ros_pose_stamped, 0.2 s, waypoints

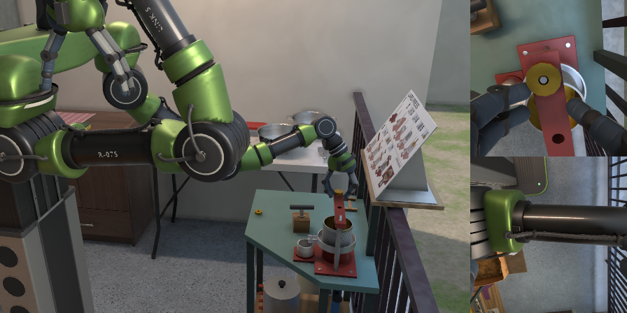R 235 -246 1569, 0 0 -100, 100 0 0, 126, tips 0 -75 146, 12 74 147, -12 74 147. L 693 475 1026, 0 0 -100, 97 -23 0, 31, tips 0 25 146, 12 -24 147, -12 -24 147. Base. Camera 631 -930 1762, -19 90 -40, 98 20 -1
right_pose: {position: {x: 0.2350, y: -0.2461, z: 1.5693}, orientation: {x: -0.707, y: -0.707, z: 0.000, w: 0.000}}
right_gripper: {position: 0.1261}
right_thumb: {thumb_x: 0.0000, thumb_y: -0.0748, thumb_z: 0.1456}
right_index: {index_x: 0.0115, index_y: 0.0736, index_z: 0.1467}
right_middle: {middle_x: -0.0115, middle_y: 0.0736, middle_z: 0.1467}
left_pose: {position: {x: 0.6927, y: 0.4746, z: 1.0261}, orientation: {x: 0.786, y: 0.619, z: 0.001, w: 0.001}}
left_gripper: {position: 0.0315}
left_thumb: {thumb_x: 0.0000, thumb_y: 0.0247, thumb_z: 0.1457}
left_index: {index_x: 0.0115, index_y: -0.0240, index_z: 0.1466}
left_middle: {middle_x: -0.0115, middle_y: -0.0238, middle_z: 0.1465}
base: {forward: 0.0000, left: 0.0000, turn_left: 0.000}

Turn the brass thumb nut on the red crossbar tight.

right_pose: {position: {x: 0.2361, y: -0.2447, z: 1.5695}, orientation: {x: -0.707, y: -0.707, z: 0.000, w: 0.000}}
left_pose: {position: {x: 0.7043, y: 0.5178, z: 1.0261}, orientation: {x: 0.786, y: 0.619, z: -0.001, w: -0.006}}
left_gripper: {position: 0.0309}
left_thumb: {thumb_x: 0.0000, thumb_y: 0.0245, thumb_z: 0.1456}
left_index: {index_x: 0.0115, index_y: -0.0233, index_z: 0.1467}
left_middle: {middle_x: -0.0115, middle_y: -0.0238, middle_z: 0.1467}
base: {forward: 0.0001, left: -0.0006, turn_left: 0.000}
